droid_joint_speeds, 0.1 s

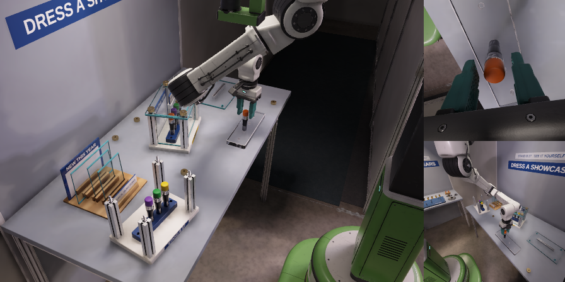R joints -31 54 116 120 -47 -89 0, 515 -200 103, 0 0 -100, 99 -15 0, 42. Torso joints 568. Base. Camera 134 971 906, 32 -72 -61, -91 -42 1

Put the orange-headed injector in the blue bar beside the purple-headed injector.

[0.00, 0.00, 0.00, -0.01, 0.00, 0.01, 0.00, 0.98, 0.000, 0.000, 0.000, 0.00]
